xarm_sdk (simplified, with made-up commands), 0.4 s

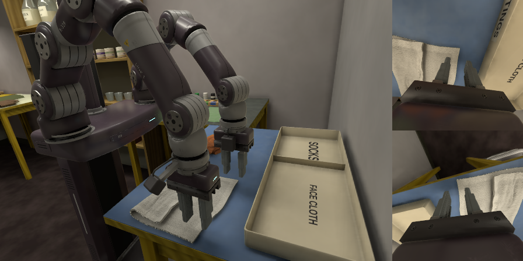R 473 -239 856, -1 1 -100, -100 10 1, 35. L 495 -38 857, 0 0 -100, 100 -9 0, 35. Base. Camera 657 -560 1188, -43 83 -35, 90 43 -9
right.set_servo_cartesian([473.4, -239.2, 856.1, 179.7, 0.3, -95.6])
right.set_gripper_position(315)
left.set_servo_cartesian([495.3, -37.5, 857.3, -179.9, 0.2, 84.9])
left.set_gripper_position(316)
base.move(0.0, 0.0, 0.0)

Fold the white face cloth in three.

right.set_servo_cartesian([470.6, -240.0, 829.0, 179.7, 0.3, -95.6])
left.set_servo_cartesian([493.1, -38.4, 830.1, -179.9, 0.2, 84.9])
